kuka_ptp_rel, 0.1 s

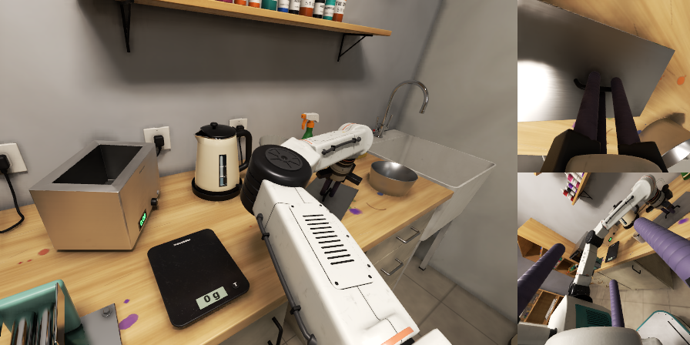R joints 142 87 74 143 138 29 -27, 395 -78 366, 33 94 -7, 94 -33 -6, 116. L joints 103 37 76 71 -66 -90 -22, 798 272 25, 29 9 -95, 95 9 30, 22. Torso joints 612. Camera 14 412 490, 87 13 -48, 19 -98 9

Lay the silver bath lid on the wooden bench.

L: PTP_REL {A1 0.10, A2 -0.01, A3 -0.02, A4 0.02, A5 0.09, A6 -0.08, A7 0.03}
L: GRIP(29.6)
